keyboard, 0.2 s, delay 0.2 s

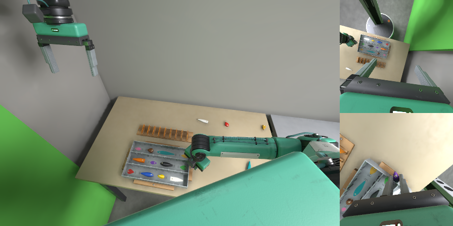R 120 747 279, 1 100 0, 66 -1 -75, 17. L -281 268 385, -5 96 -28, -100 -3 9, 110. Base. Head -19 50. Camera 1648, 0 77 63, 100 0 0

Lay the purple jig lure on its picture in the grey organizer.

R> a56 w10 e13 x2
